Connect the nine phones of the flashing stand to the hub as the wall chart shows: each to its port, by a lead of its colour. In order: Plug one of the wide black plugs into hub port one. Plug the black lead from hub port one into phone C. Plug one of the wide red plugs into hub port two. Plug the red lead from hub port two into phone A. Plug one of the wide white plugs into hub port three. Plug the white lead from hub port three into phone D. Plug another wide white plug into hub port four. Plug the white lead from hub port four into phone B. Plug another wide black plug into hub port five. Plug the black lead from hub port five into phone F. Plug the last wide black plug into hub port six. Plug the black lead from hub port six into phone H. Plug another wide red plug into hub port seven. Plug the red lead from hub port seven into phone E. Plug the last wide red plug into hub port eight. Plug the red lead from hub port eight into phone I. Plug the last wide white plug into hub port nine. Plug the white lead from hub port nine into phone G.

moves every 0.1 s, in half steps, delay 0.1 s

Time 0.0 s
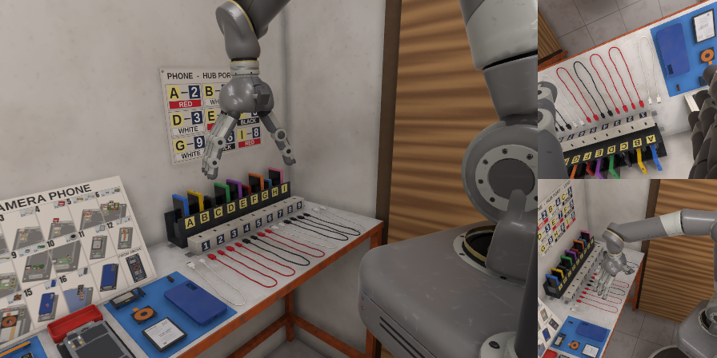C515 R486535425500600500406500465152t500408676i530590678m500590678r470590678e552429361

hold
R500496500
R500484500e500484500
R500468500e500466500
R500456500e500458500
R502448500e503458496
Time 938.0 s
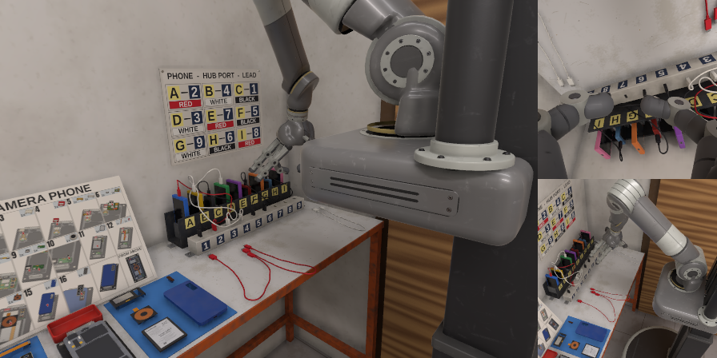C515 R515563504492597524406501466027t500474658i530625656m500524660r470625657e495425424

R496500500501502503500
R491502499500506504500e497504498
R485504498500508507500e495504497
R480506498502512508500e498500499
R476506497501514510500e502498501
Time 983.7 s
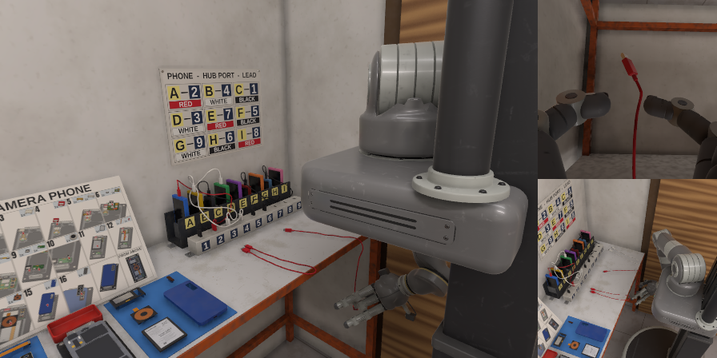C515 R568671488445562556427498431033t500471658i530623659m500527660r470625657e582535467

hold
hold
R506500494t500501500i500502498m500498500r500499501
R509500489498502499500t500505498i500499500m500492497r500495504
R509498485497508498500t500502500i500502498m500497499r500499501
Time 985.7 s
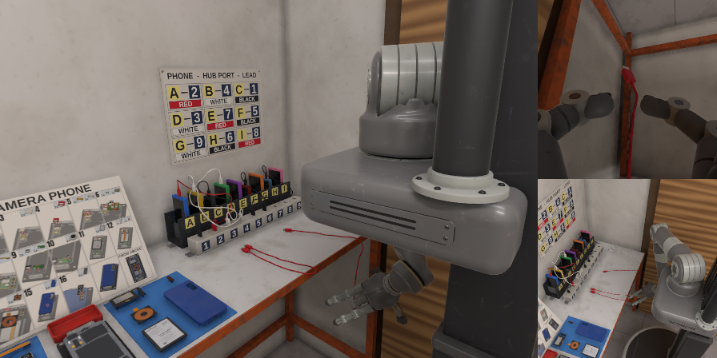C515 R569670483474574562408500461026t500474658i530625657m500524660r470625657e579526472

Re534494490
R501500498502496497500
R501500498502488492500
R501500498503480488500
R505498499504476486500
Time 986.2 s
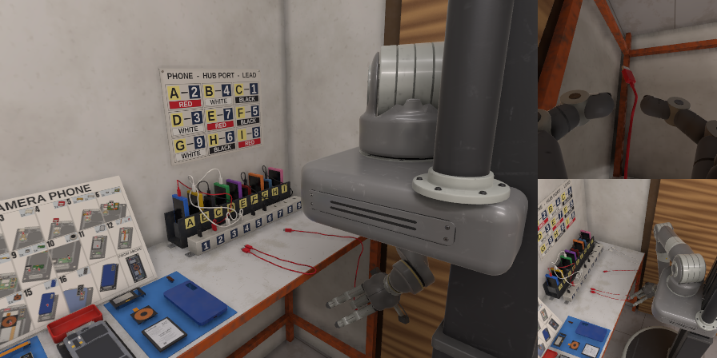C515 R569670482473575561411505455026t500474658i530625657m500524660r470625657e584525470

R505498499507472485500
R505500499508472484500
R503502499509472482500
R502504501507472481500
R497510505506472483500
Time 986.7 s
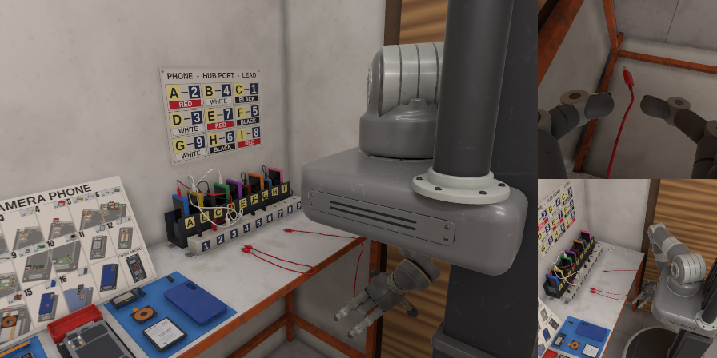C515 R570670482469576558428522434026t500474658i530625657m500524660r470625657e576526473

R492514509506472483500
R491516511506472483500
R490518513506472483500e465516500
R490520513506474483500
R490518513508476484500
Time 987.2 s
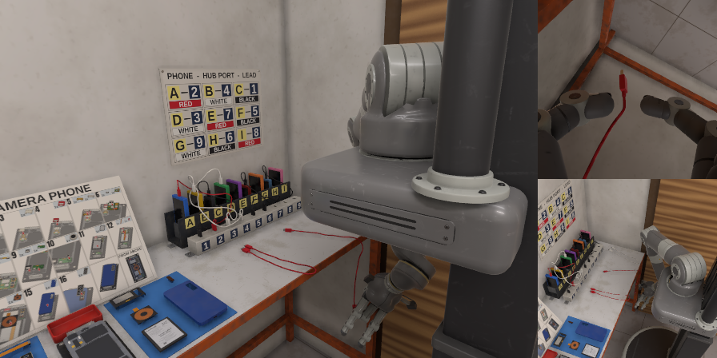C515 R568675485467578553454536419026t500474658i530625657m500524660r470625657e565529474

R489514510505480487500
R494510506502486492500
R498504503
hold
R498500499500500500500
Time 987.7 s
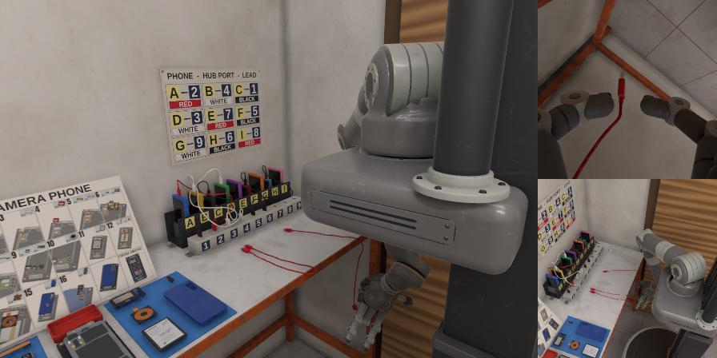C515 R566678487466579552469542415026t500474658i530625657m500524660r470625657e558533473

hold
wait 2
Re509496501
Re522492502
Re529490501
Re535490500
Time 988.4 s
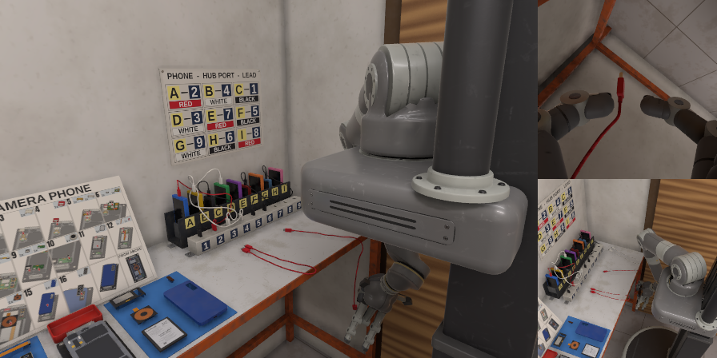C515 R566678486466579552469542415026t500474658i530625657m500524660r470625657e560532473

R499502502500496500500
R499506506499492497500
R495510513499488497500e494506499
R492514516501486498500
R492510514501490498500
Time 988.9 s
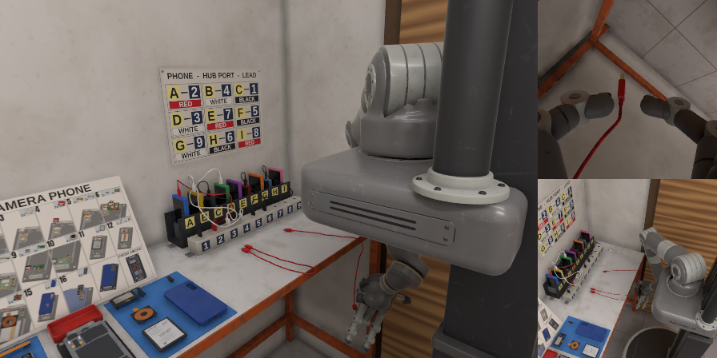C515 R565679488464579550474543413026t500474658i530625657m500524660r470625657e564531473

R491504511498494499500
hold
R501500503500500500500
hold
hold
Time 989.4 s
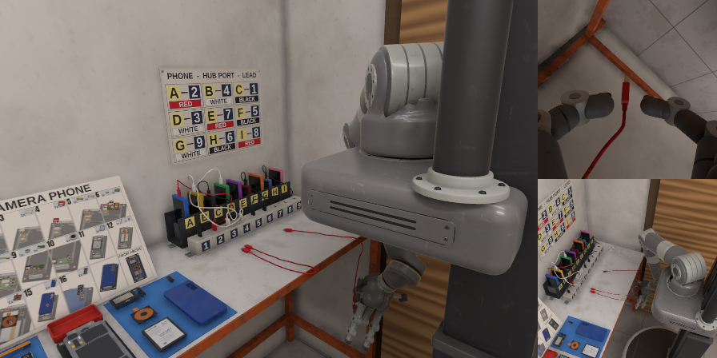C515 R564681490462579547479543412026t500474658i530625657m500524660r470625657e562533473

Rt500501500m500499500
Rt500506500m500495500
hold
Rm500495500
Rt500503500m500495500
Rt500502500m500495500
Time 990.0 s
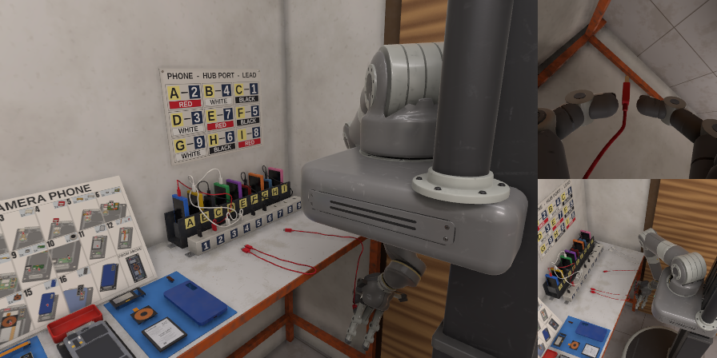C515 R564681490462579548479543412017t500479658i530625657m500519660r470625657e562533473

Rt500503500m500495500
Rt500503500m500495500
Rt500504500m500495500
Rt500504500m500495500
Rt500504500m500495500
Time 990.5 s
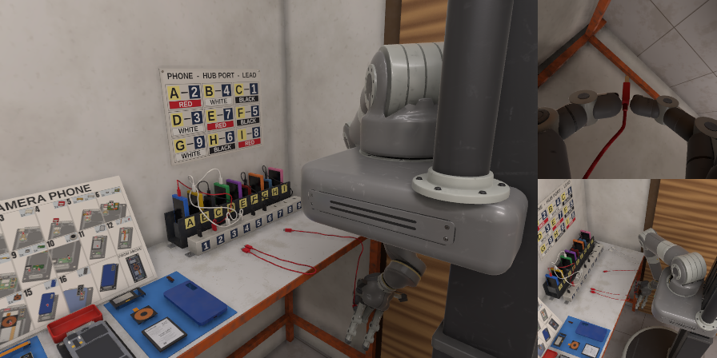C515 R564681490462579548479543412006t500482658i530625657m500512660r470625657e562533473

Rt500502498i500499501m500496497r500499500
Rt500507495i500494505m500488492r500496503
Rt500511492i500493506m500481486r500493506
Rt500512492i500493506m500480486r500492506
Rt500513493i500492506m500479487r500492506
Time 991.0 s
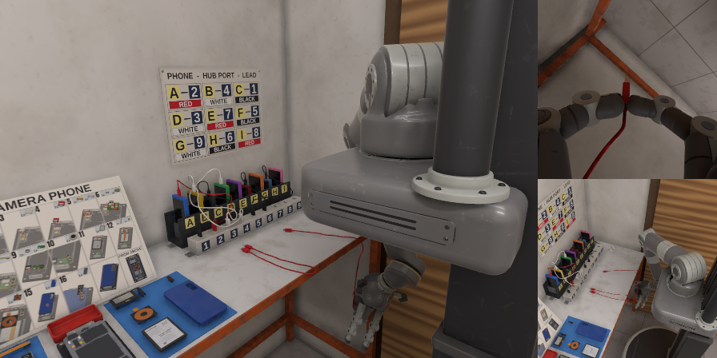C515 R564681490462579548479543412001t500485657i530621660m500509659r470621660e562533473

Ri500492506r500492506
Ri500492506r500492505
Rt500514492i500492505m500478486r500492505
Ri500497502r500499501
Ri500510492r500512491
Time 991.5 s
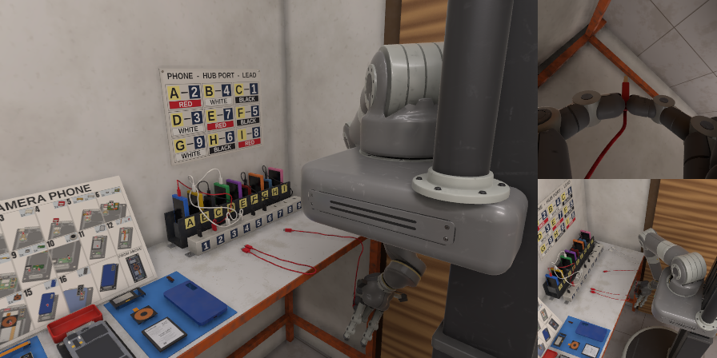C515 R564681490462579548479543412001t500485657i530610669m500509660r470609669e562533473

hold
Ri500512491r500512491
Ri500510491r500508494
Ri500508494r500505496
Rr500503497
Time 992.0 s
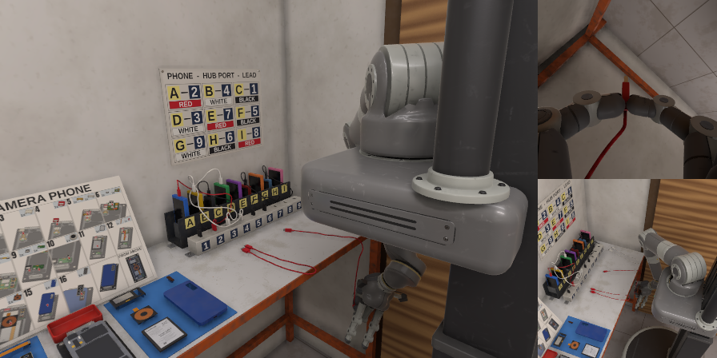C515 R564681490462579548479543412001t500485658i530621660m500509660r470623658e562533473

Rr500502498
hold
hold
R501490498
R502476497
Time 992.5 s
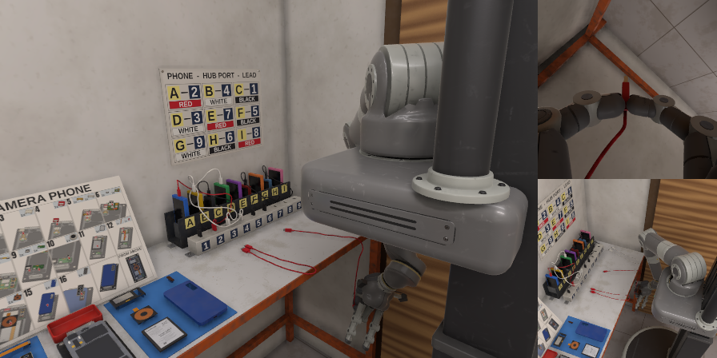C515 R564681490462579548479543412001t500485658i530626655m500509660r470625657e562533473

R506460494
R507452492
R506446494
R507446492
R507446492
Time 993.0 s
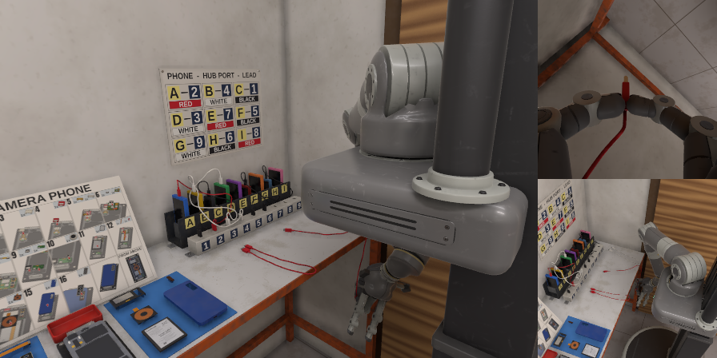C515 R565670489462579548479543412001t500485658i530626655m500509660r470625657e562523476

R507446492
R507446492
R507448492
R507448492
R509448493
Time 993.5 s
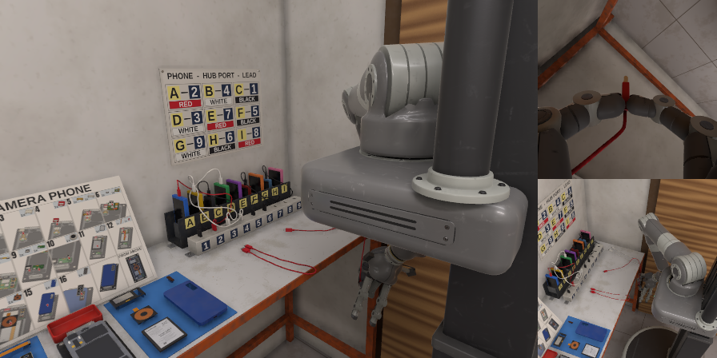C515 R567654487462579548479543412001t500485658i530626655m500509660r470625657e562509478

R505458496
R502472497
R501486498
hold
hold
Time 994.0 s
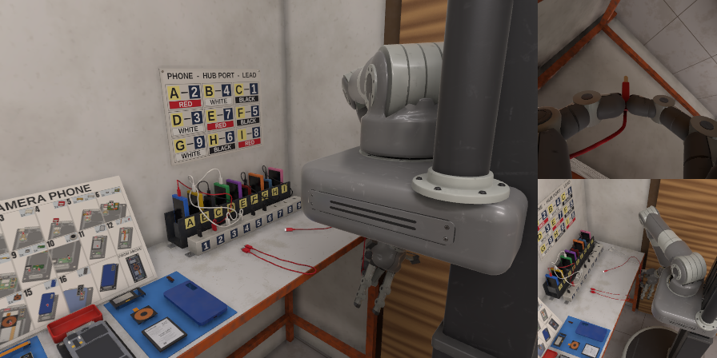C515 R569645485462579548479543412001t500485658i530626655m500509660r470625657e562500479

hold
hold
R500494500
R500482500e505480499
R500468500e505466499
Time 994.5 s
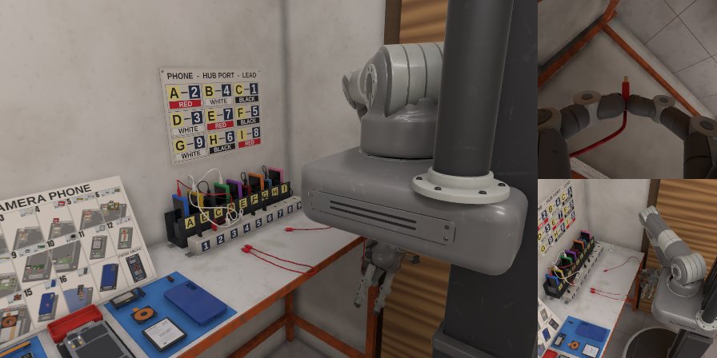C515 R569644485462579548479543412001t500485658i530626655m500509660r470625657e562500479

R502464501e503464502
R500472500e500472500
hold
R500496500e500496500
hold
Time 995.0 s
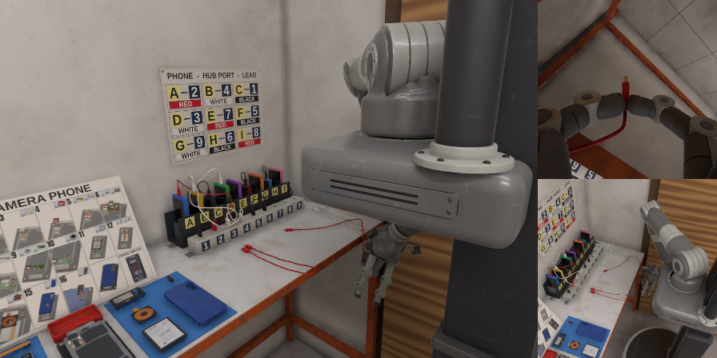C515 R569637485462579548479543412001t500485658i530626655m500509660r470625657e563492479

hold
hold
R500488500
R500474500
R500454500
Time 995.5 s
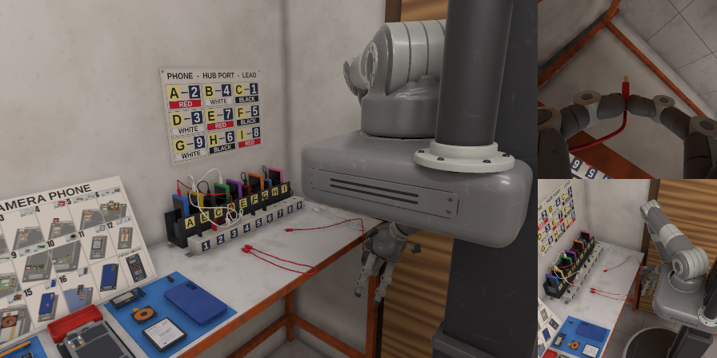C515 R569635485462579548479543412001t500485658i530626655m500509660r470625657e563491479

R500438500
R500422500
R500414500
R500420500499504502500
R497434501495510504500
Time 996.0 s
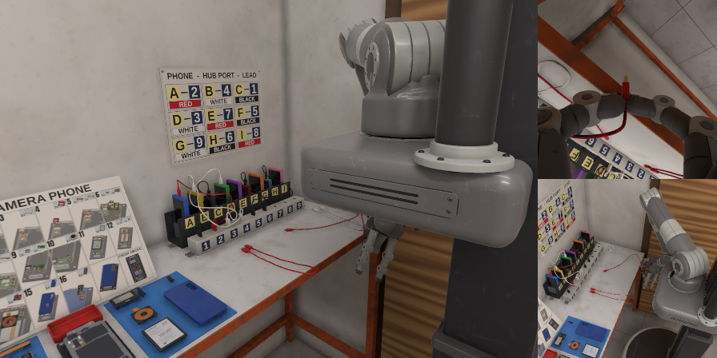C515 R569615485463579548478543412001t500485658i530626655m500509660r470625657e559474477

R498454499492518505500
R499470497490524505500
R498482496487528506500
R497490498486530508500
R497494498487532506500
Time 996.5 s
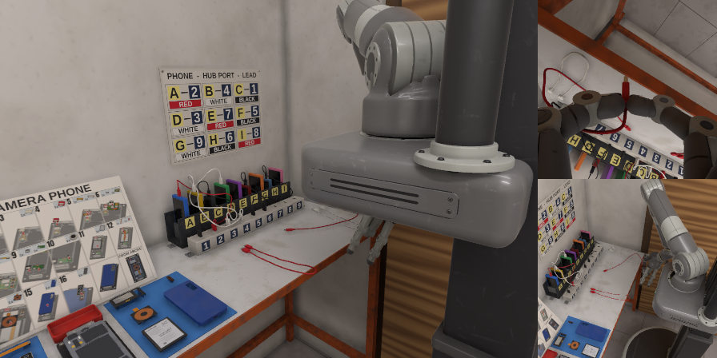C515 R568605485469582547458533415001t500485658i530626655m500509660r470625657e557459474

R498492496487532506500
R496492495487532506500
R498492496487534506500
R497492498490534505500
R498494496490534505500
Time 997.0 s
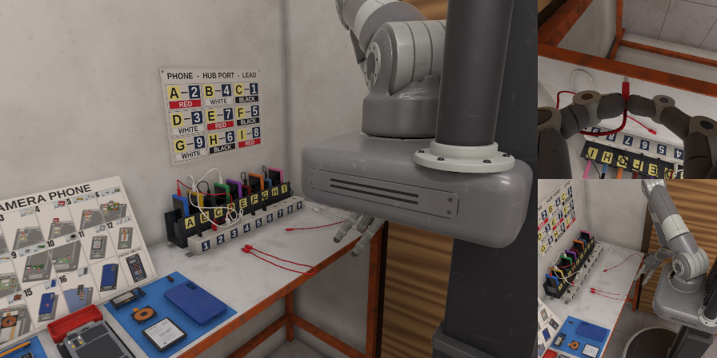C515 R568603484478586546431519431001t500485658i530626655m500509660r470625657e555451471

R496494495490534505500
R498492496490532505500
R498492496492534505500
R498492496492534505500
R498492496492534505500
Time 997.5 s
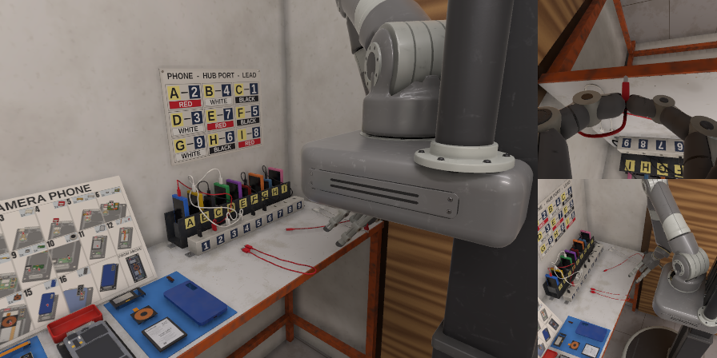C515 R567601482489589544411510456001t500485658i530626655m500509660r470625657e553445468

R497492498494534506500
R498494496495534504500
R496494495495536504500
R496492495495536504500e495484492
R497490498495534504500e496482491
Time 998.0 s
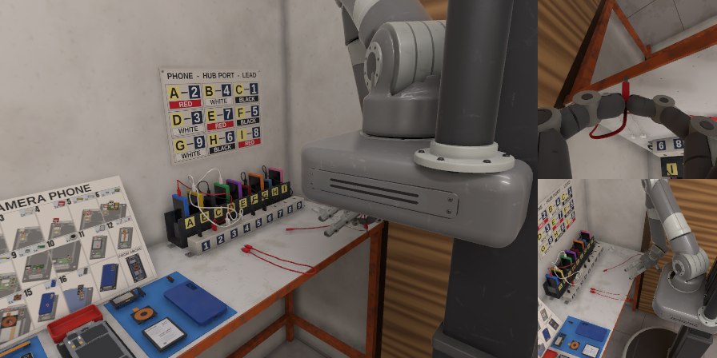C515 R567600481499591541401503489001t500485658i530626655m500509660r470625657e551440465

R497480498495530504500
R495466497493524503500
R493446496492516502500
R491426495490508501500
R490412497487502502500
